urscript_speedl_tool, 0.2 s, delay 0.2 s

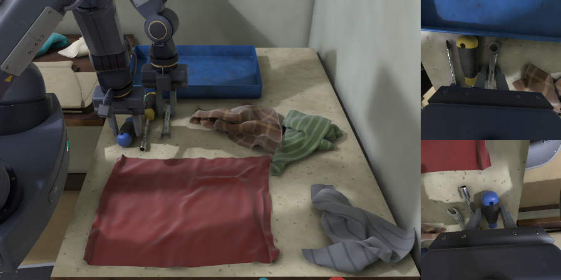R -200 591 852, 1 98 20, -100 0 3, 44. L -112 598 950, 0 100 -7, 100 0 -1, 20. Base. Camera 611, 0 59 81, 100 0 0

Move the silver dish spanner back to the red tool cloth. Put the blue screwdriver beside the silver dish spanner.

speedl(in_tool([0.000, 0.000, 0.000, 0.00, 0.00, 0.00]), a=5) # right
rq_move(171) # right
speedl(in_tool([0.000, 0.000, 0.000, 0.00, 0.00, 0.00]), a=5) # left
rq_move(226) # left
set_base([0.000, 0.000, 0.00])
